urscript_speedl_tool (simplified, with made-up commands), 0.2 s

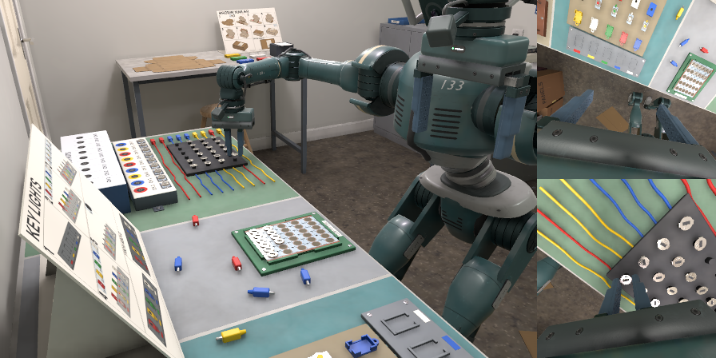R -107 462 1225, 0 100 1, -99 0 15, 20. L 233 193 553, 0 100 0, -54 0 84, 110. Base. Camera 501, -1 41 91, 100 3 0

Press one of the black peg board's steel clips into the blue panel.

right: speedl(in_tool([0.109, -0.048, -0.064, 0.00, 0.00, 0.00]), a=5)
right: rq_move(255)
left: speedl(in_tool([0.000, 0.000, 0.000, 0.00, 0.00, 0.00]), a=5)
left: rq_move(0)
set_base([0.000, 0.000, 0.00])
